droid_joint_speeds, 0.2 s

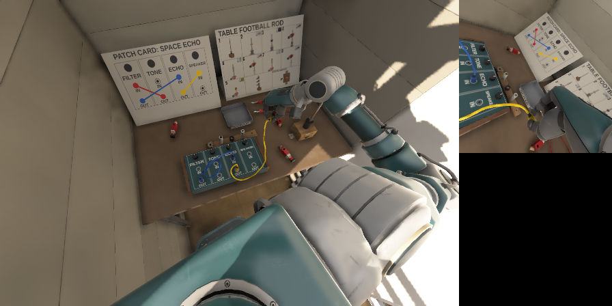R joints -32 55 36 124 71 -68 -13, 377 -368 904, 0 -2 -100, 92 38 -1, 1, tips 15 35 124, 17 57 126, 6 45 63, -10 43 56, -22 42 51. Torso joints 696. Head -30 63. Camera 106 -37 1397, 39 -22 -89, -50 -87 0

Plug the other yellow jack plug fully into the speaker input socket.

[0.06, -0.08, 0.13, 0.05, 0.33, -0.21, 0.53, 1.00, 0.000, 0.000, 0.000, 0.000, 0.000, 0.000, 0.000, 0.000, 0.000, 0.000, 0.000, 0.000, 0.000, 0.000, 0.000, 0.000, 0.00, 0.00]
